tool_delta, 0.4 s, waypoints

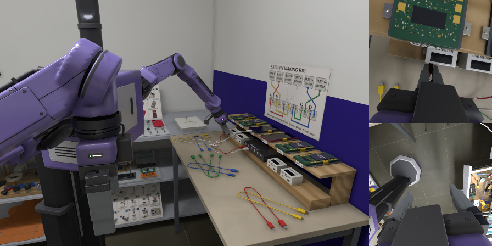R -128 241 333, 0 100 0, 21 0 -98, 94. L 251 488 1368, 44 89 11, 24 0 -97, 12. Base. Camera 556, 0 30 95, 100 1 0

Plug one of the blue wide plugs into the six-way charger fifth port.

R499501500 L500501491500500500515 B500500500
